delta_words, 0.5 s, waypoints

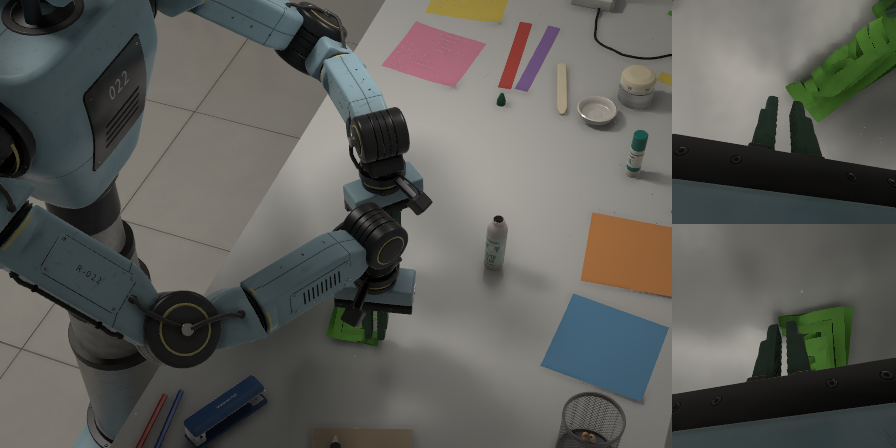R 23 1298 1001, 1 100 0, -99 0 15, 8. L 44 1261 1147, 5 100 -7, -90 1 -43, 15. Camera 1324, -2 73 68, 100 3 0

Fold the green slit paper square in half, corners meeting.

R left 37 up 47 near 21 tipaway 7 tipright 17 open 37 L left 23 up 15 away 48 tipnear 17 ccw 2 tipright 9 open 34
